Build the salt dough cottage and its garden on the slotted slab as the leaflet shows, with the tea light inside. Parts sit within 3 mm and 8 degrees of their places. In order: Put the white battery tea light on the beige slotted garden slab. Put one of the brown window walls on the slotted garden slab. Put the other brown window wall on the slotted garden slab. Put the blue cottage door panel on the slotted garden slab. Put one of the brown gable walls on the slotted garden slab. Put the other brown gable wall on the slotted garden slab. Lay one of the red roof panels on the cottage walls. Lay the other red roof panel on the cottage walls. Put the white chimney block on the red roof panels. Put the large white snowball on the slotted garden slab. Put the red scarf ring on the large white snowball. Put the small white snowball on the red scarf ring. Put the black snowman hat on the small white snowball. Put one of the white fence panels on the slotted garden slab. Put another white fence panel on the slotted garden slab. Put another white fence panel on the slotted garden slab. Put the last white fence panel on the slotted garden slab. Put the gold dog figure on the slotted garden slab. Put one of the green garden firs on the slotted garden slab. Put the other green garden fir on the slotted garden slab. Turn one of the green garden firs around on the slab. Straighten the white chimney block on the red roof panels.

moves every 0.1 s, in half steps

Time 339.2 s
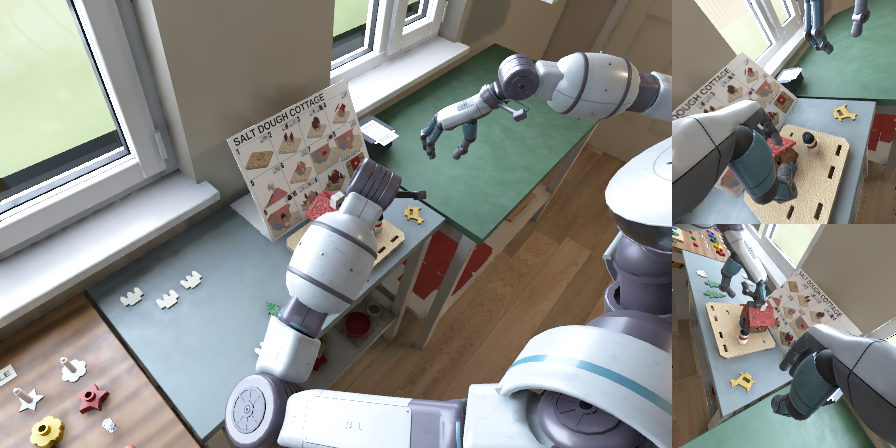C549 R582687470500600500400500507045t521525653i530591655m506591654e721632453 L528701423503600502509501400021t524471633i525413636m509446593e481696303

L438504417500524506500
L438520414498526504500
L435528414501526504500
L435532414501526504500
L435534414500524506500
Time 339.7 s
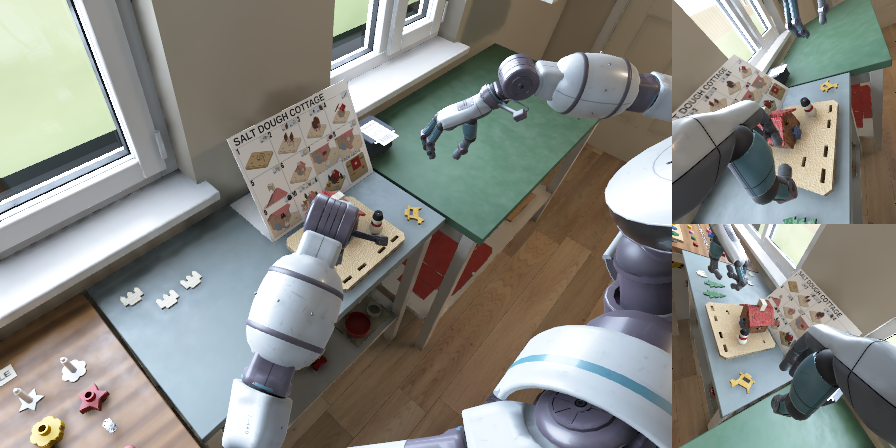C549 R582687471500600500400500507045t521525653i530591655m506591654e721633453 L511705401498600503486503401021t524471633i525413636m509446593e475692272

L435536414500524506500e496464380
L438536414500526506500
L435534414500526506500
L435534414498524504500
L435536414498524504500
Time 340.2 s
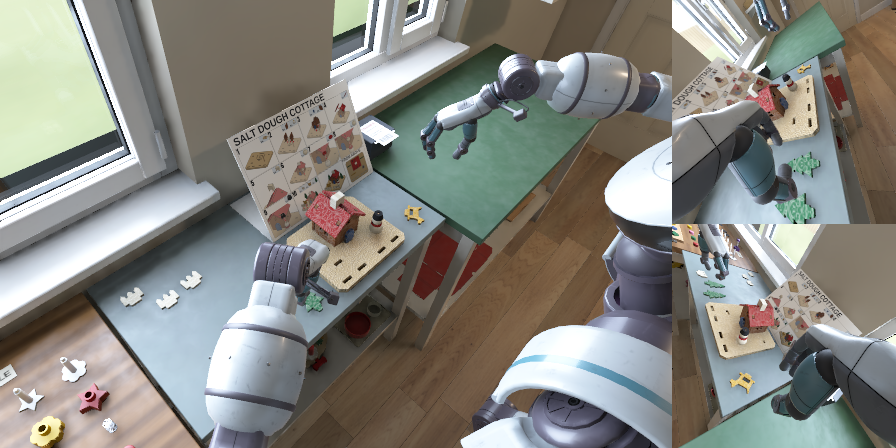C549 R582687471500600500400500507045t521525653i530591655m506591654e721633453 L496713381494600504467502406021t524471633i525413636m509446593e476682243

L436534415501526504500
L436534415501526504500
L436534415500524506500
L443536423500522506500
L452538436500518506500
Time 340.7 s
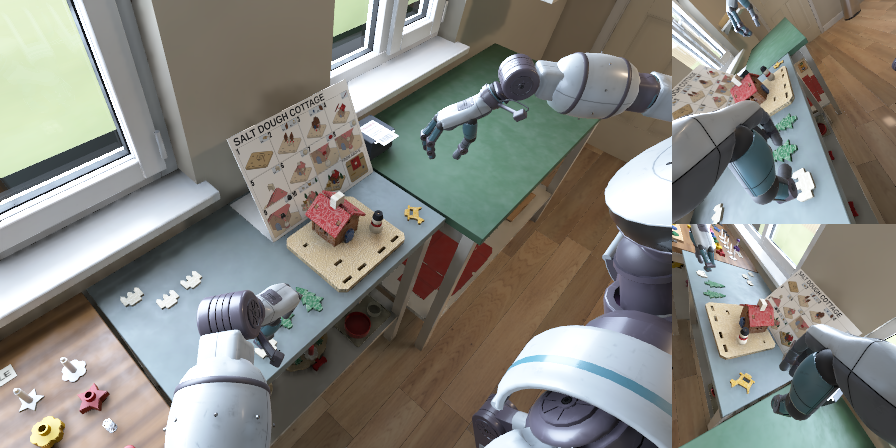C549 R582687471500600500400500507045t521525653i530591655m506591654e721633453 L479722359491599507447501415021t524471633i525413636m509446593e480671222

L471538462500512503500
L488532486
L500522500
L501508502
hold
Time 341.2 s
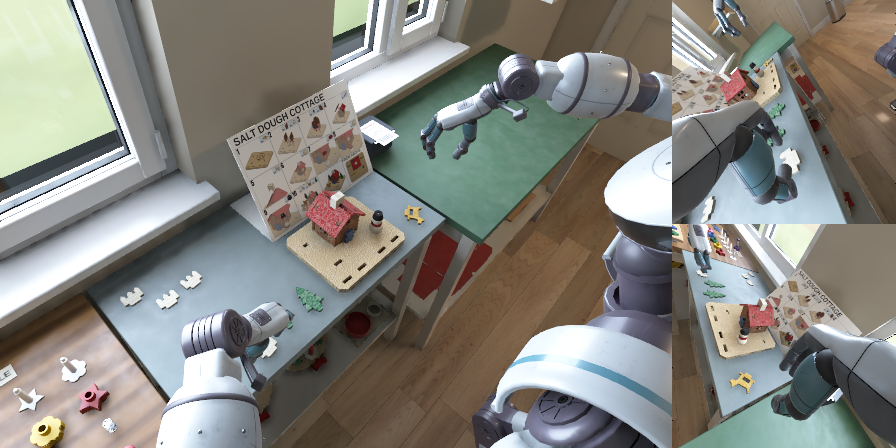C549 R582687471500600500400500507045t521525653i530591655m506591654e721633453 L474730353490599508441501419021t524471633i525413636m509446593e482670219

hold
hold
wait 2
Lt500503500i500497500
Lt500506502i499493501
Lt499507505i498493504
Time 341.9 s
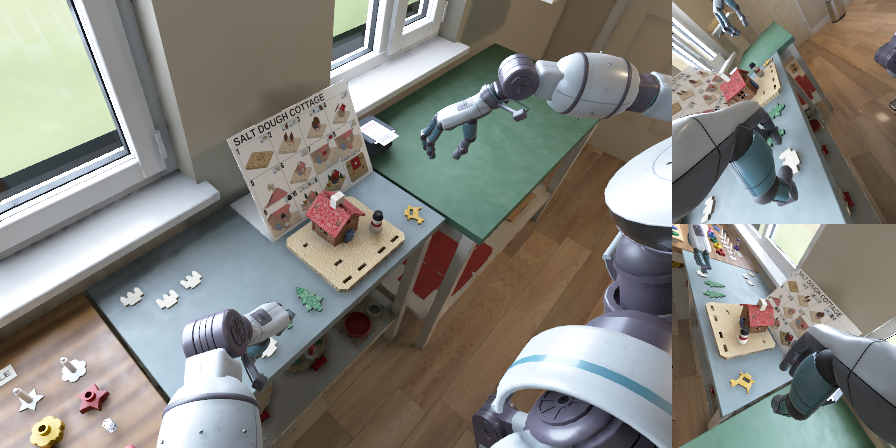C549 R582687471500600500400500507045t521525653i530591655m506591654e721633453 L474730353490599508441501419027t524475634i525408636m509446593e482670219

hold
hold
hold
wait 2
L500502500
L500508500
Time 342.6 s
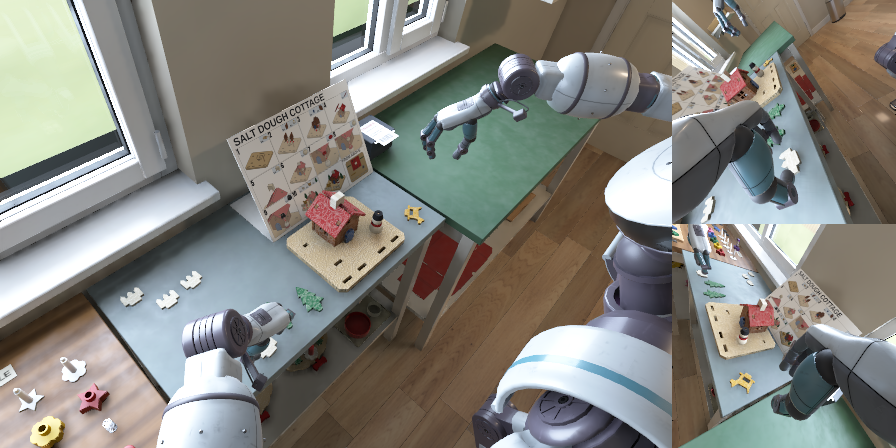C549 R582687471500600500400500507045t521525653i530591655m506591654e721633453 L474730353490599508441501419032t523479638i523405640m509446593e482670219

L500516497
L500522497497498500500e498498501
L500522497e498500501
L500520500500500500500
L500518500
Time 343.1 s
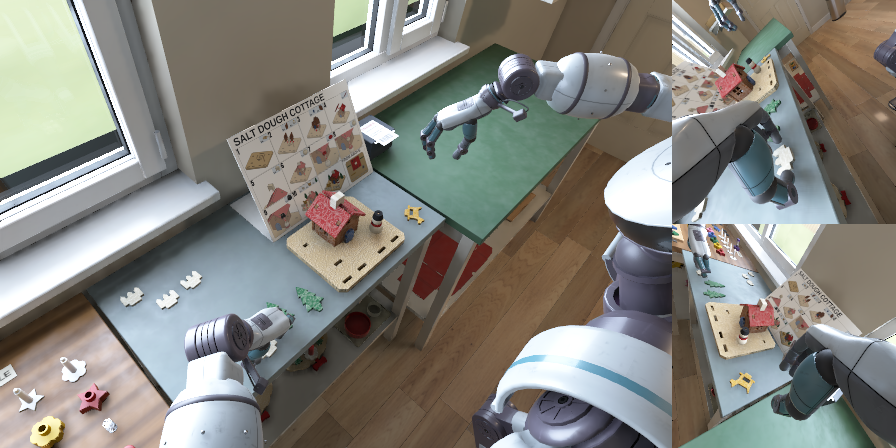C549 R582687471500600500400500507045t521525653i530591655m506591654e721633453 L474735352490599507441500419032t523479638i523405640m509446593e482671219

L500512500
L500508500
hold
Li500499500
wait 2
L499510498t501497495i501503496
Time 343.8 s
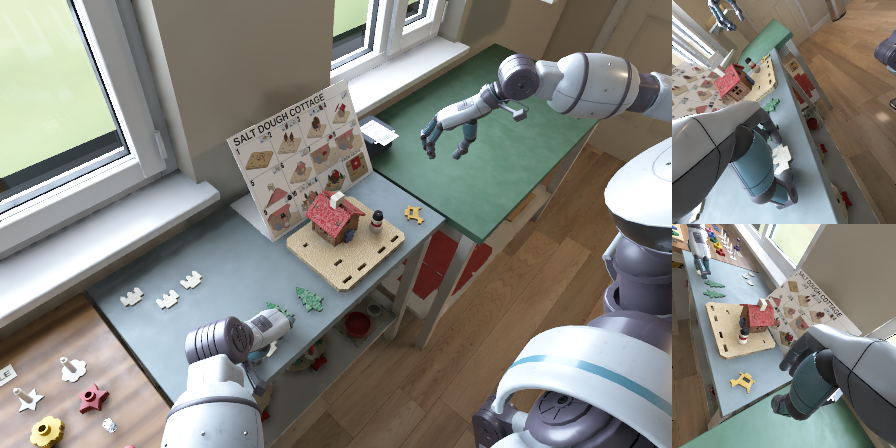C549 R582687471500600500400500507045t521525653i530591655m506591654e721633453 L474736352490599508441501419032t523478638i524405639m509446593e482671219

L499514498t501496495i501505496
Lt501496496
Lt500497499i500505500
Lt500502502i500501501
Lt500501502i500501500m500500499
